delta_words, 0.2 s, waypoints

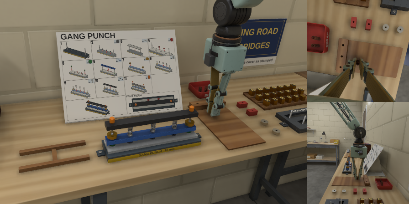R 246 495 887, 0 100 0, 36 0 -93, 14. Camera 533, 3 48 88, 100 -6 0

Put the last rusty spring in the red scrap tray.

R up 20 away 5 tipaway 0 close 14
